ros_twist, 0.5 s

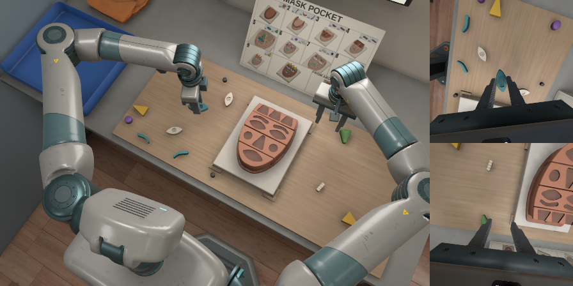R 676 -161 113, -1 1 -100, -2 100 1, 55. L 536 237 109, 0 0 -100, 91 41 1, 31. Base. Camera 66 -211 1264, 30 26 -92, 51 -86 -8

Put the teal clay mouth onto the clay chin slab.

right_twist: {linear: {x: 0.049, y: -0.076, z: -0.069}, angular: {x: 0.00, y: 0.00, z: 0.02}}
right_gripper: {position: 0.050}
left_twist: {linear: {x: -0.069, y: -0.266, z: 0.048}, angular: {x: 0.01, y: 0.00, z: -0.47}}
left_gripper: {position: 0.025}
cmd_vel: {linear: {x: 0.000, y: 0.000}, angular: {z: 0.000}}
